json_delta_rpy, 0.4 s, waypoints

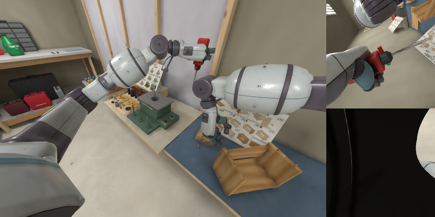R 618 -15 1053, 39 -65 -65, -74 20 -64, 7, tips 24 39 133, 27 78 135, 9 54 92. L 817 175 1349, 93 -35 -10, 34 94 -11, 0, tips 13 -56 140, 27 -38 131, 8 -44 97. Base. Head 33 36. Camera 193 47 1450, 68 44 -59, 54 -84 0

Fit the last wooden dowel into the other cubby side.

{"right": {"position": {"x": -4.1, "y": 24.3, "z": -6.3}, "rotation": {"roll": -8.1, "pitch": 8.4, "yaw": 22.3}, "thumb": {"thumb_x": 0.7, "thumb_y": 0.2, "thumb_z": 0.0}, "index": {"index_x": 0.0, "index_y": -0.4, "index_z": 0.0}, "middle": {"middle_x": 0.0, "middle_y": 0.0, "middle_z": -0.6}}, "left": {"position": {"x": -0.3, "y": -0.1, "z": 0.3}, "rotation": {"roll": 0.2, "pitch": 0.4, "yaw": 0.0}, "thumb": {"thumb_x": 4.3, "thumb_y": -18.6, "thumb_z": -7.7}, "index": {"index_x": -0.6, "index_y": 3.5, "index_z": -3.1}, "middle": {"middle_x": 0.5, "middle_y": 5.2, "middle_z": -4.7}}, "head": {"pan": -0.1, "tilt": 0.0}}
